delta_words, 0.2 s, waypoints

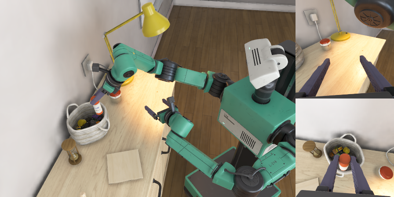R -246 703 719, -64 76 9, 16 2 99, 30. L 2 813 780, -43 34 84, 89 0 46, 80. Camera 1717, -3 70 71, 100 4 0

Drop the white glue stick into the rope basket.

R left 20 down 1 near 13 cw 1 tipleft 1 close 8 L right 0 tipaway 0 open 1
